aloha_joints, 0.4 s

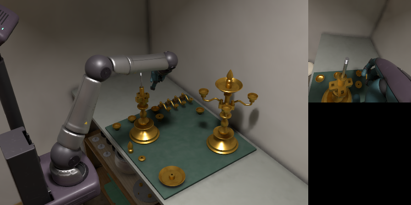R joints -11 34 -5 72 44 69 -59, 576 213 328, -29 14 -95, 52 85 -3, 29, tips 16 16 108, 16 77 109, 6 44 74, -10 40 66, -21 39 59. Torso joints 772. Base. Camera -157 -1001 1258, 42 69 -59, 84 -54 -3
[-0.196, 0.593, -0.081, 1.254, 0.768, 1.203, -1.031, 0.30, 0.016, 0.016, 0.108, 0.016, 0.077, 0.109, 0.006, 0.044, 0.074, -0.010, 0.040, 0.066, -0.021, 0.039, 0.059, 0.772, 0.000, 0.000, 0.000]

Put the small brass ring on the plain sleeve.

[-0.057, 0.639, -0.046, 1.415, 0.805, 1.168, -1.331, 0.18, 0.016, 0.022, 0.106, 0.017, 0.072, 0.106, 0.006, 0.044, 0.072, -0.010, 0.040, 0.064, -0.021, 0.039, 0.058, 0.772, 0.000, 0.000, 0.000]
